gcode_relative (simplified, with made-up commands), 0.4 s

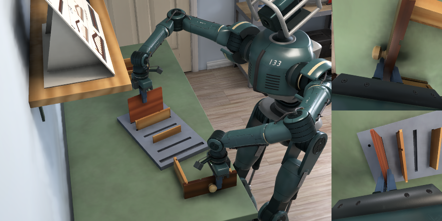R 456 -393 122, 0 0 -100, 5 100 0, 4. L 466 147 30, 0 0 -100, -29 -96 0, 16. Base. Camera 1258 1126 1281, -42 -70 -58, -83 55 -6

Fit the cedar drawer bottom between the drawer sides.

T1 G91 G1 X0.9 Y9.6 Z74.6 A0.7 B-0.4 C4.7 S0.2
T2 G91 G1 X-0.5 Y1.9 Z2.0 A-4.7 B0.7 C1.5 S0.0
